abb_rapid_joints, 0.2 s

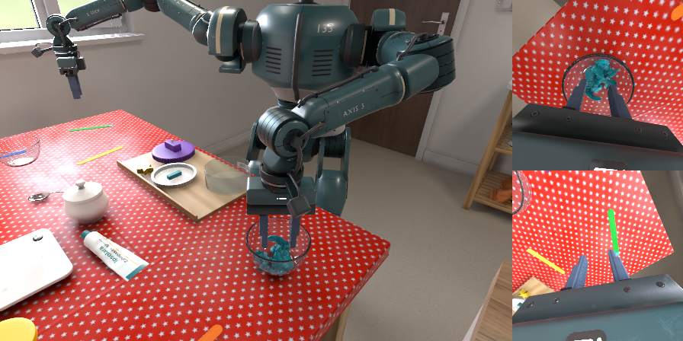R joints 41 123 -76 74 -56 71 3, 120 -736 897, 1 -1 -100, -82 -58 -1, 38. L joints 94 8 -109 61 103 -76 -115, 558 40 807, 0 1 -100, 24 -97 -1, 40. Torso joints 295. Base. Camera 983 105 1196, -84 -21 -50, -25 97 0
T_ROB_R: MoveAbsJ [40.9,123.4,-75.7,73.9,-56.2,70.9,3.0], vmax, fine, tool0;
T_ROB_R: g_MoveTo 38.2;
T_ROB_L: MoveAbsJ [94.2,7.9,-109.5,61.5,102.6,-75.8,-114.7], vmax, fine, tool0;
T_ROB_L: g_MoveTo 39.8;
Set_torso [294.7];
Set_base [0.0,0.0,0.0];

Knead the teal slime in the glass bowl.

T_ROB_R: MoveAbsJ [41.0,123.3,-75.8,74.0,-56.2,70.8,3.1], vmax, fine, tool0;
T_ROB_L: MoveAbsJ [95.9,8.2,-110.1,62.1,104.3,-76.0,-86.4], vmax, fine, tool0;
T_ROB_L: g_MoveTo 21.8;
